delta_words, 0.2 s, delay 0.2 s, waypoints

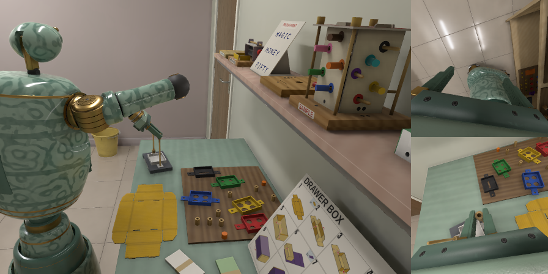R -188 502 1170, 70 71 9, 13 0 -99, 16. L -626 757 1297, 0 100 0, 92 0 -38, 110. Base. Camera 1482, 2 40 92, 100 -4 0

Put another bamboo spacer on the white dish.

R down 18 close 16 L right 0 tipaway 0 B500500501
